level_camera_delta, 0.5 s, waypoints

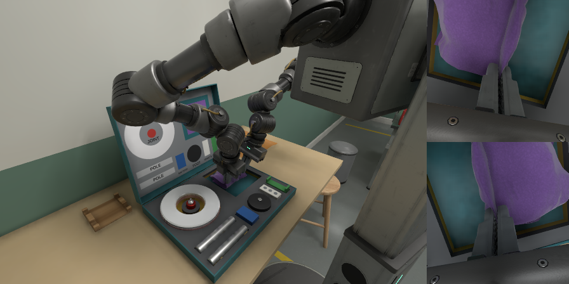R 126 498 711, -27 96 -2, -71 -18 68, 3. L 61 496 642, 1 96 27, 71 19 -67, 3. Base. Camera 546, 1 47 88, 100 -2 0

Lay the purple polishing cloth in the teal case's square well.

R525523478502500502497 L525523477501500502497 B500500500
